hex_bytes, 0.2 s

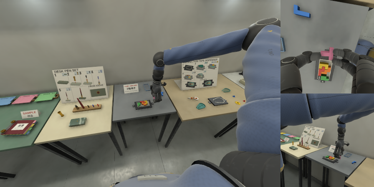R 125 599 575, 0 100 0, 25 0 -97, 30, tips 0 -28 159, 15 25 160, -15 25 160. Camera 1443, 0 68 73, 100 0 0

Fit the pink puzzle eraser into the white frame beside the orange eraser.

57A80A80980280B85DE56800800800800800800800800800
